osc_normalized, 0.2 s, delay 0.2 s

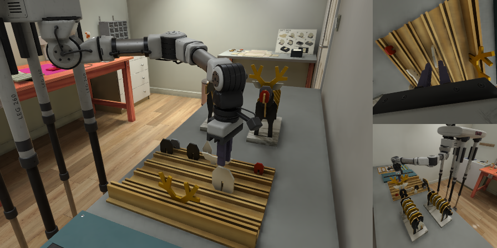R 813 -68 124, -1 -1 -100, -23 -97 1, 18. Base. Camera 955 -640 493, -37 83 -41, 92 40 -2

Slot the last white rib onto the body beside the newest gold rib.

[0.000, -0.001, -0.061, 0.003, -0.007, 0.007, 0.67, 0.000, 0.000, 0.000]
